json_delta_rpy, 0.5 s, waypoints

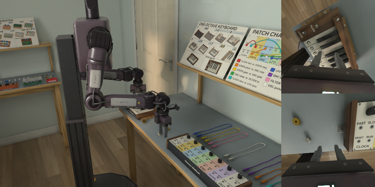R 373 -245 56, -1 0 -100, 27 -96 0, 43. L 314 201 78, 0 0 -100, 96 -26 0, 43. Base. Camera 49 -1474 804, 15 92 -37, 98 -18 -4

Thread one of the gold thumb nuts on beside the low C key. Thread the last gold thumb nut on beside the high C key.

{"right": {"position": {"x": 15.5, "y": 30.5, "z": -2.2}, "rotation": {"roll": 0.2, "pitch": 0.0, "yaw": 29.6}}, "left": {"position": {"x": 0.6, "y": -94.2, "z": -9.7}, "rotation": {"roll": 0.0, "pitch": 0.0, "yaw": 0.5}}, "base": {"forward": -0.1, "left": 0.1, "turn_left": 0.0}}
